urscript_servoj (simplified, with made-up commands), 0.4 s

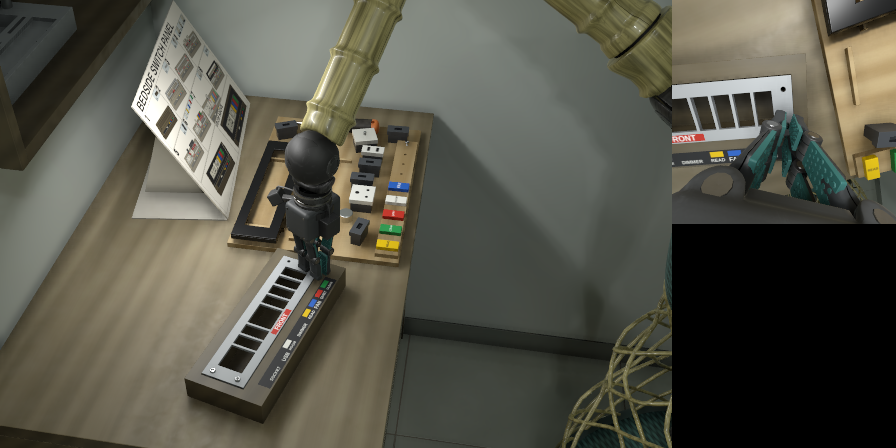R joints 135 40 17 109 -62 -47 -78, 693 -366 846, 0 0 -100, -92 -40 0, 7. Torso joints 583. Base. Camera 1051 650 1868, -28 -70 -65, -93 36 0
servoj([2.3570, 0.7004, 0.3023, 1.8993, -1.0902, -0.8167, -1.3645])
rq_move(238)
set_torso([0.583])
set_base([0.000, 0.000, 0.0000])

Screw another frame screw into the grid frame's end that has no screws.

servoj([2.3802, 0.5667, 0.1831, 1.8761, -0.9022, -0.7032, -0.6069])
rq_move(255)
set_base([0.000, 0.000, 0.0006])
